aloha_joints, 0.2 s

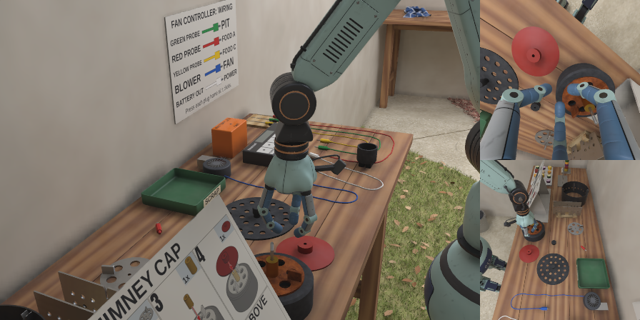R joints -24 7 129 -6 36 -68, 315 140 118, 1 -1 -100, -12 99 -1, 29, tips 0 -23 146, 19 11 146, -19 11 146. Torso joints 277. Base. Camera 12 854 618, 45 -79 -42, -88 -48 -4
[-0.413, 0.129, 2.254, -0.110, 0.630, -1.194, 0.20, 0.000, -0.023, 0.146, 0.019, 0.011, 0.146, -0.019, 0.011, 0.146, 0.277, 0.000, 0.000, 0.000]

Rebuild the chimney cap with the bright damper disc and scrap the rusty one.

[-0.521, 0.131, 2.167, -0.100, 0.724, -1.066, 0.22, 0.000, -0.023, 0.147, 0.021, 0.012, 0.146, -0.021, 0.012, 0.146, 0.277, 0.000, 0.000, 0.000]
